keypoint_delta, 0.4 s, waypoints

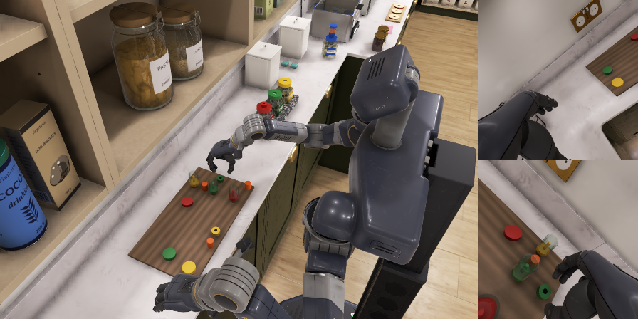R -63 974 995, 1 100 1, -96 0 27, 40, tips 15 19 124, 24 74 125, 6 75 125, -10 40 66, -22 39 59. L -103 788 386, 0 100 0, 90 0 -44, 96, tips 15 12 123, 21 -106 124, 4 -106 125, -13 -107 122, -28 -104 102. Base. Camera 1047, 0 68 73, 100 0 0

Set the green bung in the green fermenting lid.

R494502501502500497493500498t500500500r500500500l500500500 L500500500 B500500500
